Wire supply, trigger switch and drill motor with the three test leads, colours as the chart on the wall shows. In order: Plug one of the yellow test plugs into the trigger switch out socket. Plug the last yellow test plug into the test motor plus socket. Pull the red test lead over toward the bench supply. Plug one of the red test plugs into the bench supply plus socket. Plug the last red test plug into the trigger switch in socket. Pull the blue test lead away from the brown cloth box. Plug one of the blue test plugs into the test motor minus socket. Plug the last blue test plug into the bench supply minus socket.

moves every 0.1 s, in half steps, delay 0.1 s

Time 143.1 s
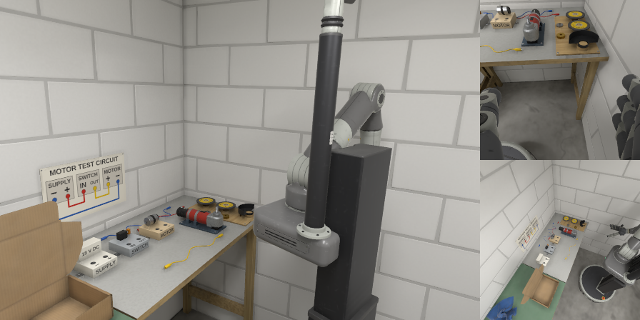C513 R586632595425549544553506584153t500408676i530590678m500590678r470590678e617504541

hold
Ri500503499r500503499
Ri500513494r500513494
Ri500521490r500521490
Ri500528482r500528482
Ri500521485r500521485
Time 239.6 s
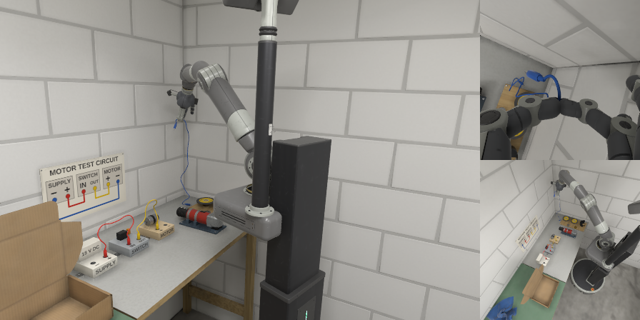C513 R423536691476582552516451586000t500489659i530594676m500507662r470595677e475491564

R515386515519500511500
R512388503519498511500
R511394491517498511500
R510400479513498511500
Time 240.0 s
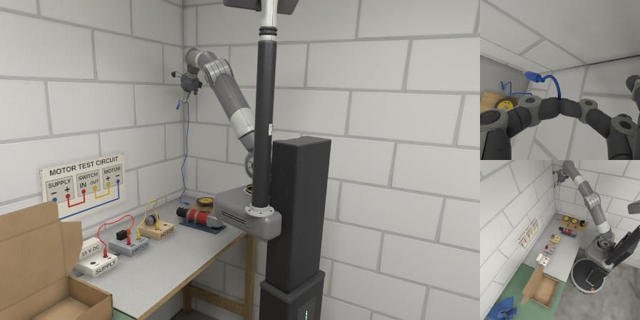C513 R427508692468571563521441578000t500489659i530594676m500507662r470595677e481486560

R507404467511496509500
R509412455507496510500
R510422447503496508500
R511430439496494506500
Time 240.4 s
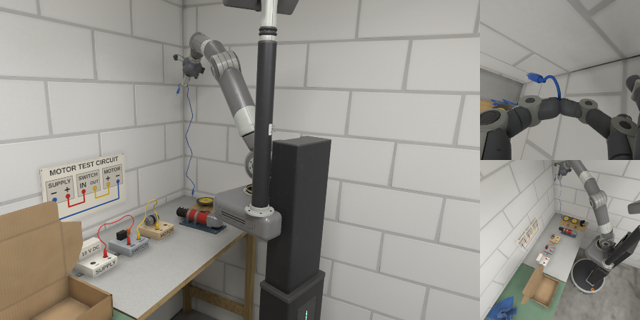C513 R428489682461566564522439576000t500489659i530594676m500507662r470595677e489479552

R511438431492494505500
R512448421488494503500
R511456413484492501500
R515468405480492498500
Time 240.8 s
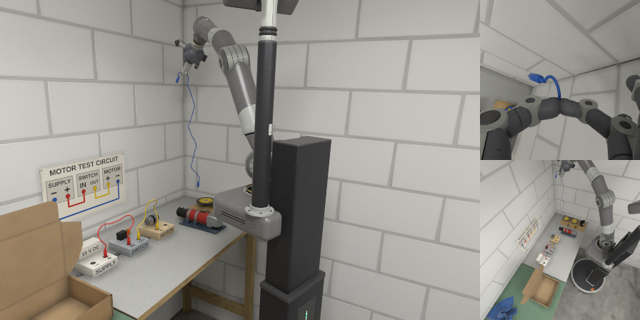C513 R431478663457571556519447582000t500489659i530594676m500507662r470595677e497474546

R520482402476492496500
R524496396474490496500
R528508394472490496500
R532520395467492495500
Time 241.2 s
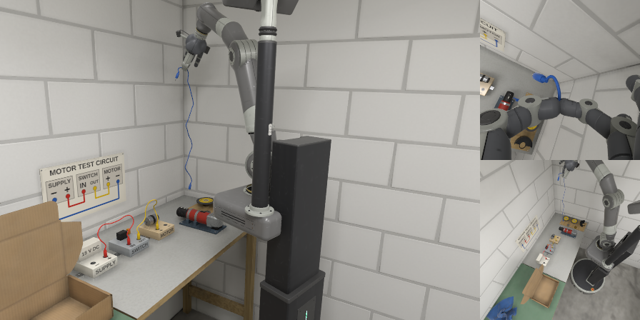C513 R437478640455581539513463592000t500489659i530594676m500507662r470595677e508470539

R536532399465492493500
R539542405465492491500
R543546408465492489500
R546550418465492489500
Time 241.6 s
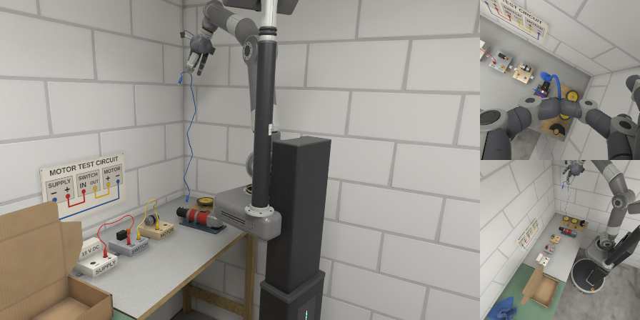C513 R446487619459590515506486599000t500489659i530594676m500507662r470595677e520468534

R546554426467494489500
R545556434469494488500
R543554440473496490500
R544554450475496490500
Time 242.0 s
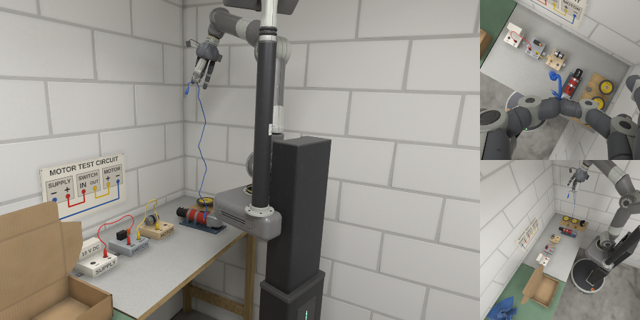C513 R455497606465593497503504600000t500489659i530594676m500507662r470595677e531468531

R543552459477496492500
R540552469479498492500
R536550475483498491500
R531544482485498493500
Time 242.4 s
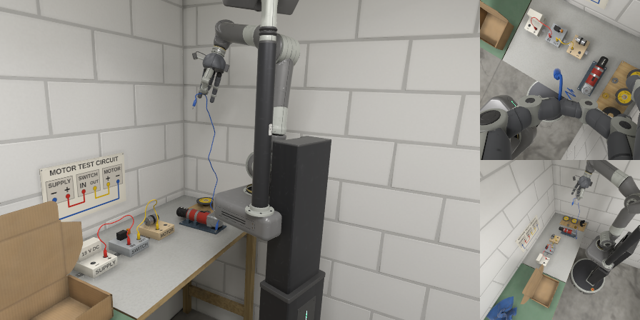C513 R465510598470594482502520598000t500489659i530594676m500507662r470595677e536468529

R529538486488498495500
R525532490490500495500
R519524490492500495500
R513516493494500496500
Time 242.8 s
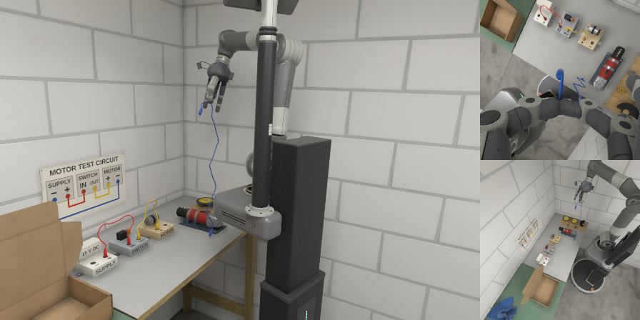C513 R469516595473593475502526596000t500489659i530594676m500507662r470595677e538469529

R508512495496500498500
R504506498
hold
hold
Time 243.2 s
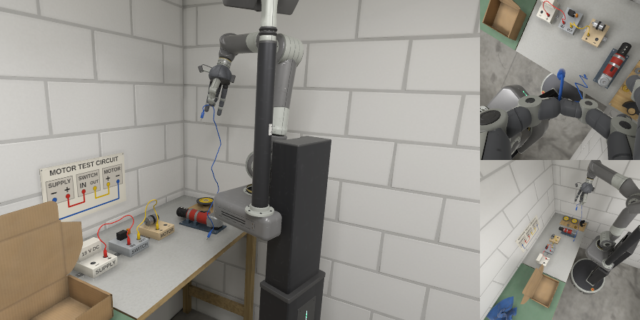C513 R471518595474593473502528596000t500489659i530594676m500507662r470595677e538469529

R500500500
hold
hold
hold
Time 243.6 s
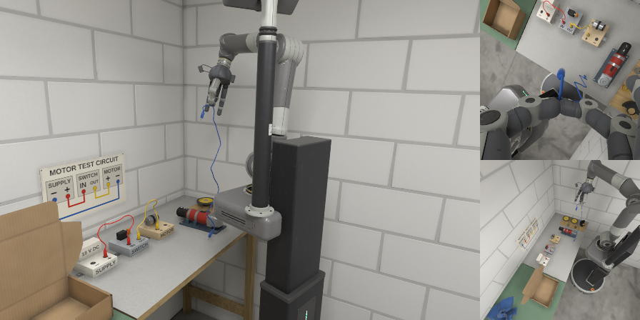C513 R471518595474593473502528596000t500489659i530594676m500507662r470595677e538469529

hold
hold
hold
R488538479496498494500
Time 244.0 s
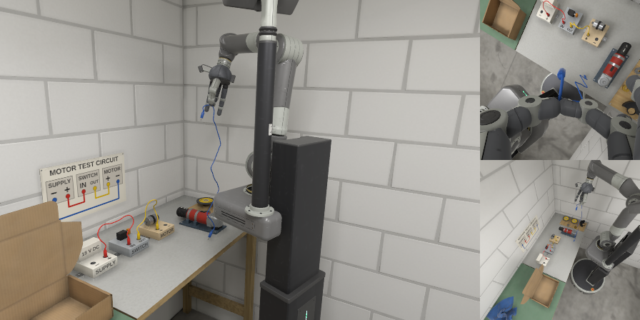C513 R471518595474593473502528596000t500489659i530594676m500507662r470595677e538469529

R474578456491498489500
R463590443491498487500
R461588435491498489500
R458582425493496489500
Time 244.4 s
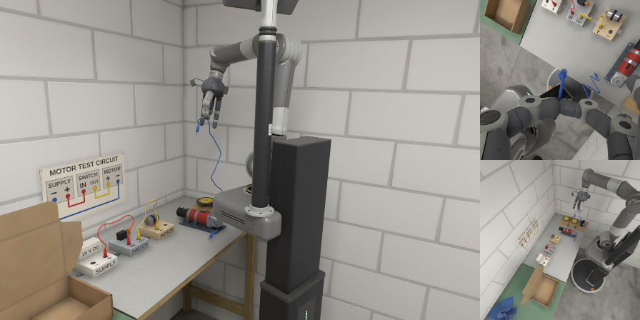C513 R463539580484592465503536593000t500489659i530594676m500507662r470595677e537468529

R453572415495496488500
R447564406497496488500
R444558402497496490500
R444556400500496496500
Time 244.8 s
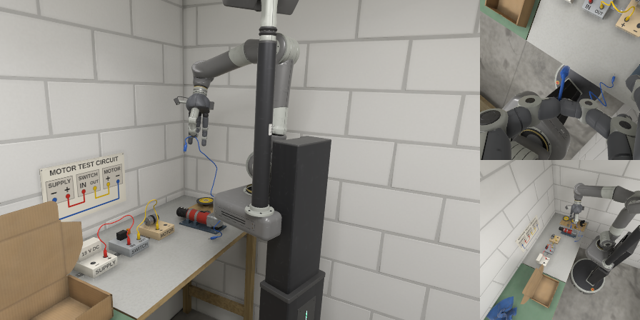C513 R451553559494593463503537593000t500489659i530594676m500507662r470595677e534468529

R444558400500496500500
R446564402501496508500e494500504
R447570406501498514500
R451576412500498520500
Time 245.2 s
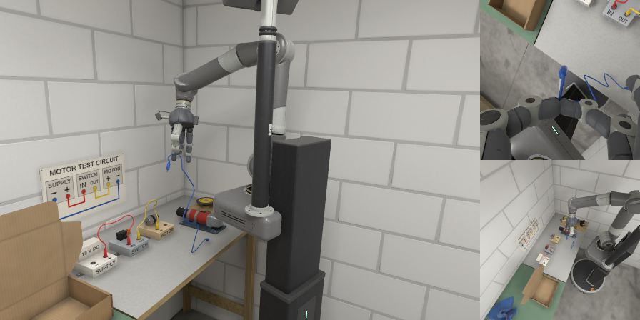C513 R440567540491593463499537593000t500489659i530594676m500507662r470595677e531468529

R453580417498498524500
R454586421496498522500
R454594427495498518500
R457600433497498512500
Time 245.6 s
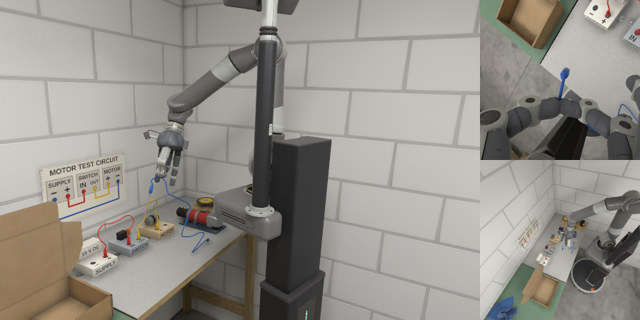C513 R428589520479589460490539592000t500489659i530594676m500507662r470595677e522468528

R459602439
R461608443500502502500
R462612449504502498500
R464616455511502493500e379538467
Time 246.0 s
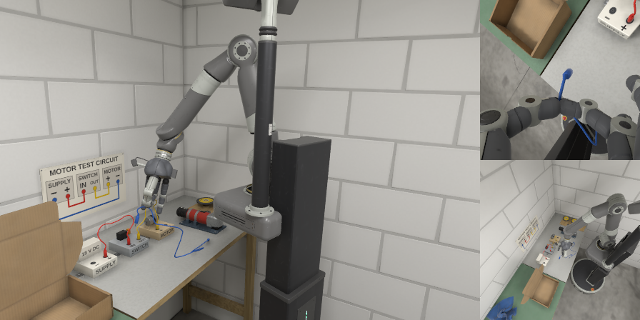C513 R421611508480590461490538592000t500489659i530594676m500507662r470595677e497472525

R467618460517504491500e384548455
R471618466523506486500
R476618474527506484500
R479610482529506484500
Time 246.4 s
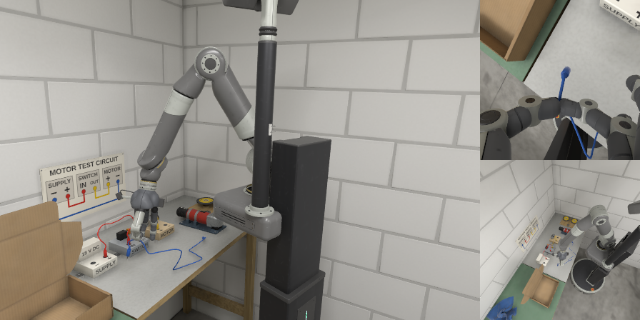C513 R415641500492597479497521598000t500489659i530594676m500507662r470595677e472485512

R485600487529506486500
R496586496525504488500
R502576504521502490500
R507564510518500495500
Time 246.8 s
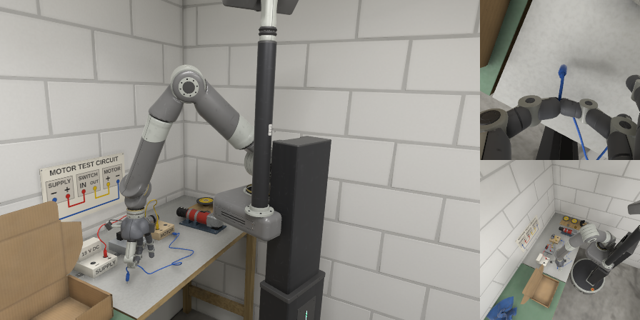C513 R414658500500600495501505600000t500489659i530594676m500507662r470595677e460502493

R511554511514500497500
R511544509510502497500
R509536507508500499500
R504524506506500500500
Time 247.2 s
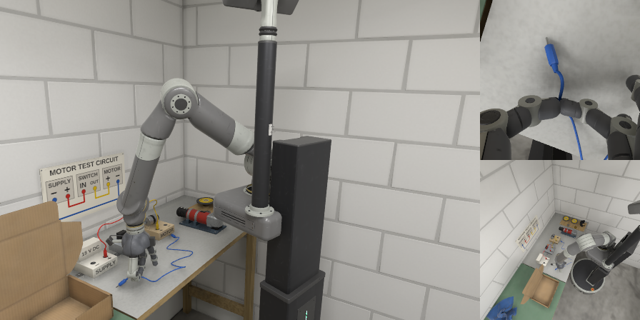C513 R417669502503600504501496600000t500489659i530594676m500507662r470595677e456510486

R504514504
R502506502502500500500
hold
hold
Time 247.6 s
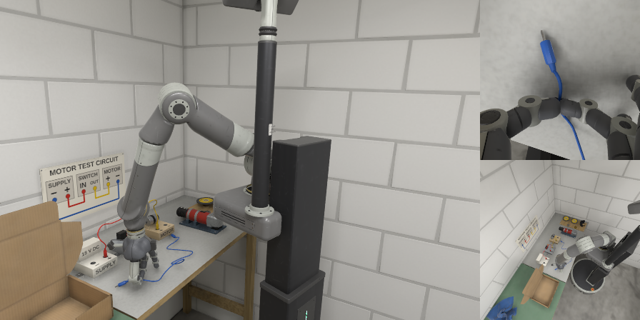C513 R417670503503600506501494600000t500489659i530594676m500507662r470595677e455512484

hold
Rt500517488i500503499m500472478r500503498
Rt500505494i500514493m500488489r500514492
Rt500492500i500519489m500507497r500517491
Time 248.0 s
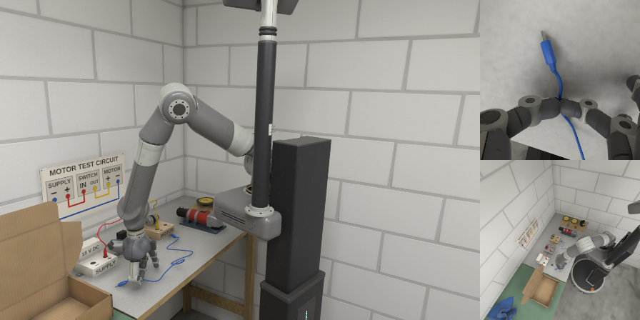C513 R417670503503600506501494600000t500489658i530601673m500507661r470601673e455512484

Rt500487499i500521487m500514498r500522487
Rt500486500i500518487m500517499r500518487
Rt500491500i500514490m500512501
Rt500496500m500504501r500508493
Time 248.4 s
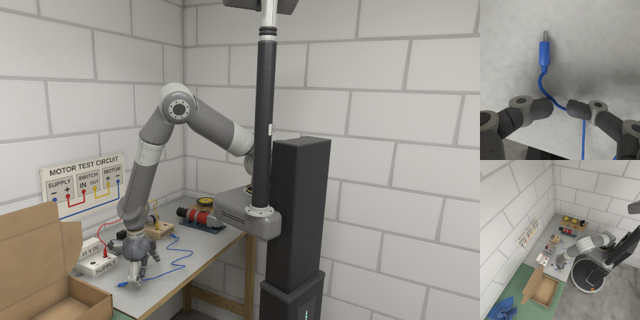C513 R417670503503600506501494600023t500476658i530622659m500522660r470622659e455512484

hold
hold
hold
R500486500
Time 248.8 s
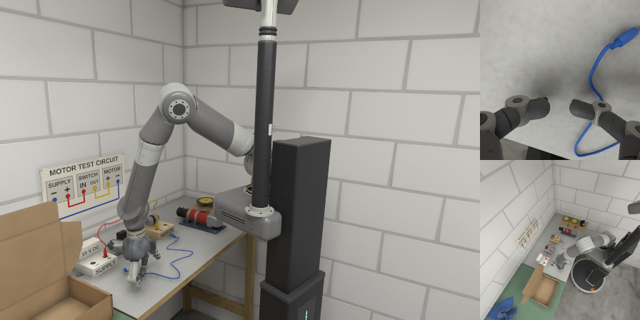C513 R417670503503600506501494600023t500476658i530624657m500522660r470625657e455512484

R500458500498502500500
R496444498496506502500
R490448495494514506500
R481460493493522511500
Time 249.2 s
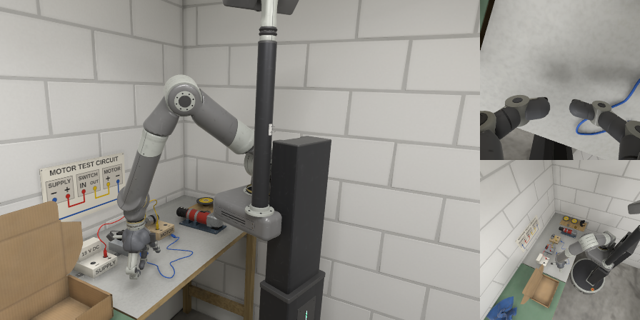C513 R416660502501600503507497600023t500476658i530624657m500522660r470625657e461504486

R473472492489530513500
R467484495487538515500
R462492499487544517500
R460494505487546517500
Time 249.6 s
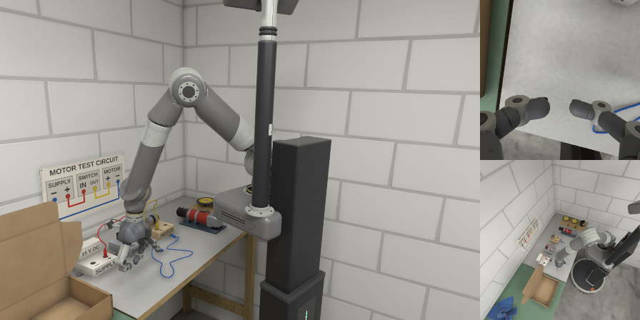C513 R407656501487599495539510592023t500476658i530624657m500522660r470625657e461500493

R465496513487548517500
R469496518489548517500
R470494524489548515500
R474494526491546511500
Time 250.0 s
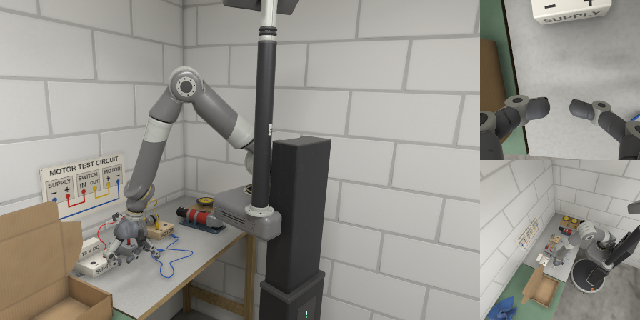C513 R400655504475597494565522573023t500476658i530625657m500522660r470625657e458498506

R482496525492542507500
R487498519494538506500e488498579
R487496519492540505500e488502581
R486494521492546503500e492502555
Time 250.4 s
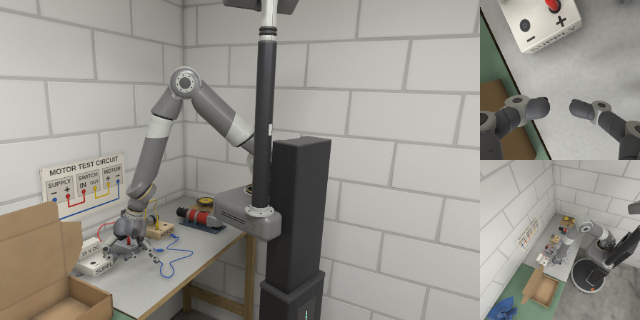C513 R397654510469595498583528547023t500476658i530625657m500522660r470625657e456498521

R489496517492550503500e496504522
R493498511492550501500e498502506
R498500506490550497500
R504500506490550495500
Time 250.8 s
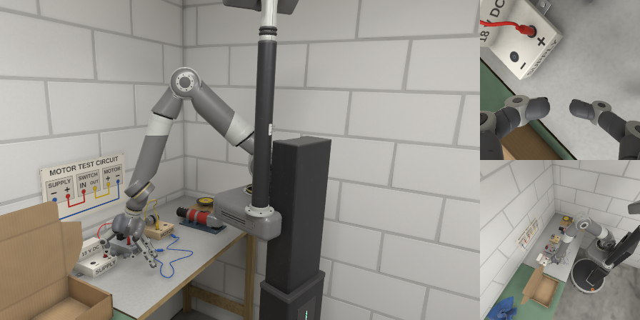C513 R395654513470595504595529504023t500476658i530625657m500522660r470625657e455498525

R510500503489550493500e499502514
R516498495489548491500
R519498488487548489500
R521500484485548489500
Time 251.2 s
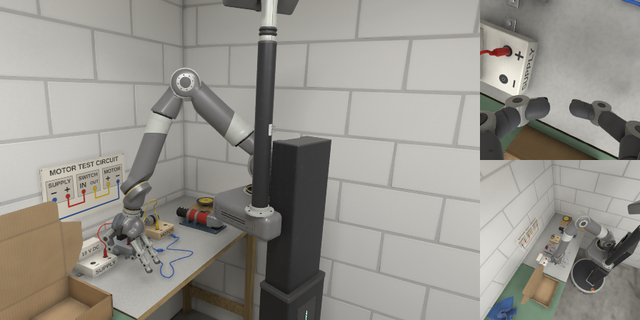C513 R399653512478597505593522470023t500476658i530625657m500522660r470625657e455499530

R522500478483546487500
R524500468481546485500
R521504466481542485500
R519508464481536485500
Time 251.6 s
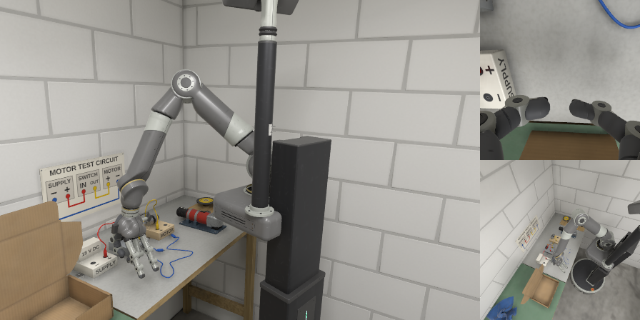C513 R404654504490599496575505434023t500476658i530625657m500522660r470625657e454501537

R516510469485530489500
R512512475487522491500
R507512481492514495500
R502512494496506498500
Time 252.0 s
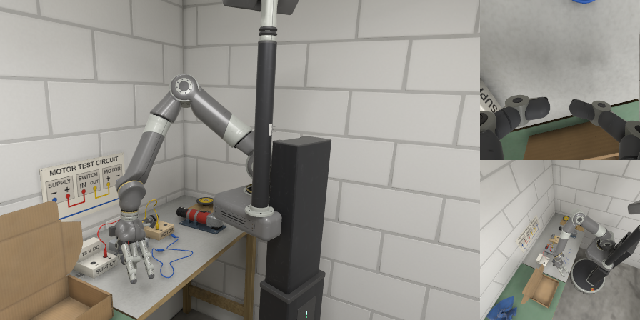C513 R407657499495599490564496424023t500476658i530625657m500522660r470625657e451504540

R502508498
hold
hold
R519496539500514500500
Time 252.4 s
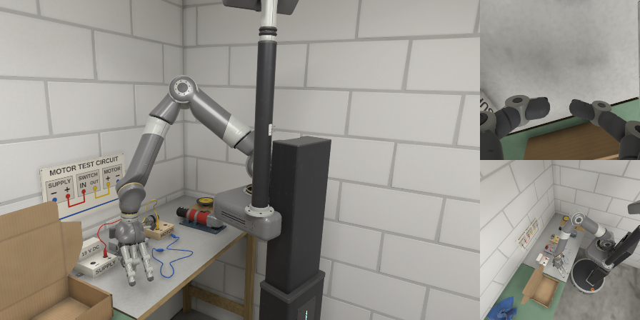C513 R407657499495599489563495423023t500476658i530625657m500522660r470625657e451505541

R540492577500528498500
R552488598500536500500
R554490602500538500500
R552494596500536500500
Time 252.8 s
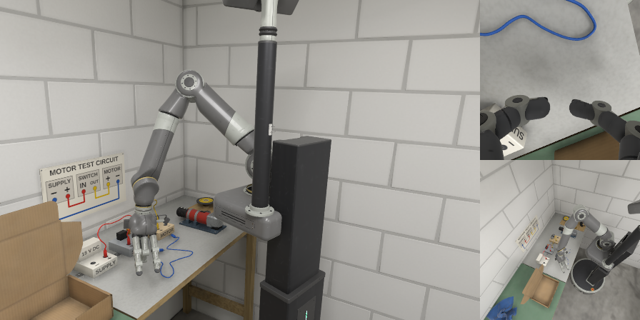C513 R417655518492599491543495410023t500476658i530625657m500522660r470625657e459498547

R547500589500534498500
R538504573500526498500
R526508552500518500500
R514510529500512500500
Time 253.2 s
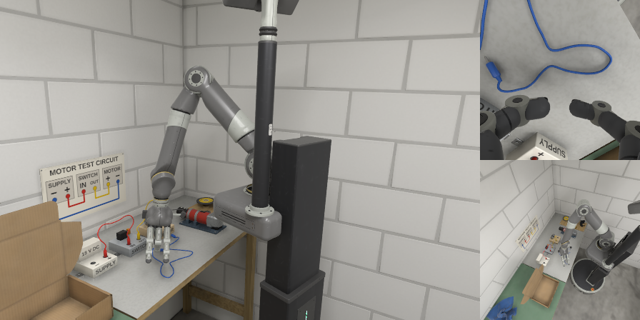C513 R425656535491599492523494403023t500476658i530625657m500522660r470625657e464495553

R507510513
hold
R500500500502500500500
hold
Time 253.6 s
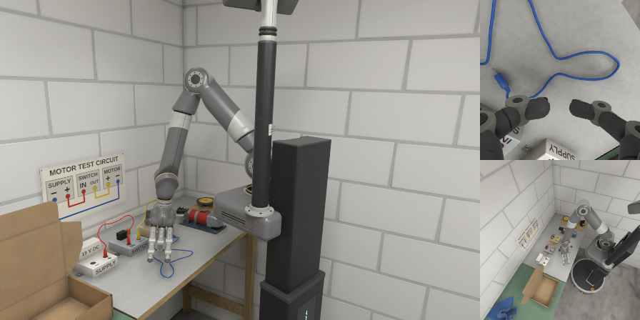C513 R426657537491599492521495402023t500476658i530625657m500522660r470625657e464495553

hold
R503488538500508500500t500499500m500501500
R506476576500518500500
R509470594500522500500
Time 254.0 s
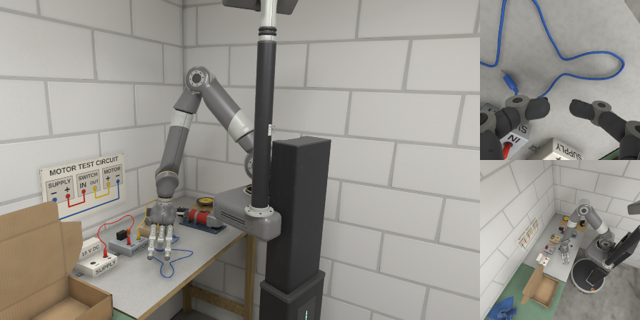C513 R427654547490599494512495401024t500475658i530625657m500522660r470625657e468494558

R508470598500524500500m500501500
R506468598500524500500
R506466602500526500500
R506466604500526500500
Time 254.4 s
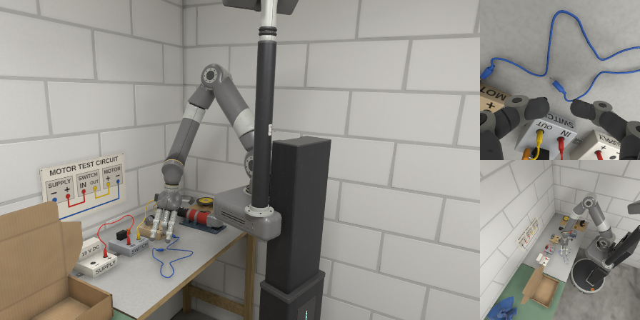C513 R428647567489599496495495400025t500475658i530625657m500523660r470625657e482491571

R508470602500524500500
R507476592500522500500
R504484578500520500500
R503492560500514500500
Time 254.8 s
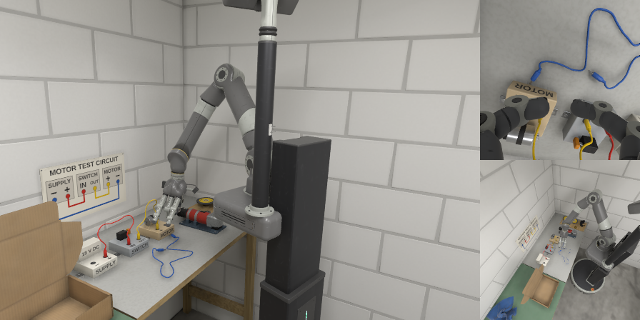C513 R430642587488599497478494403025t500475658i530625657m500523660r470625657e492491579

R503500542500510500500
R502504524502506500500
R501506510
hold
